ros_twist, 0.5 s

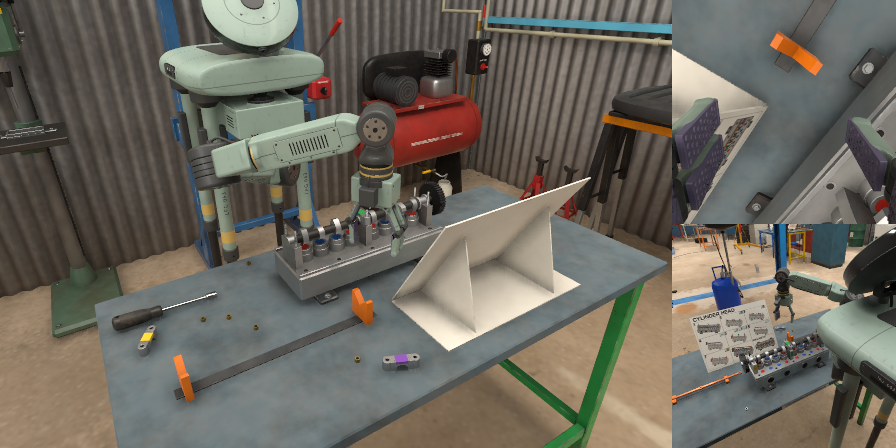R 716 1 184, -1 0 -100, -85 -53 1, 83. Base. Camera 1372 -467 652, -77 44 -47, 51 86 -3

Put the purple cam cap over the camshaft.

twist: {linear: {x: 0.190, y: -0.064, z: -0.114}, angular: {x: 0.01, y: 0.01, z: 0.52}}
gripper: {position: 0.085}
cmd_vel: {linear: {x: 0.000, y: 0.000}, angular: {z: 0.000}}
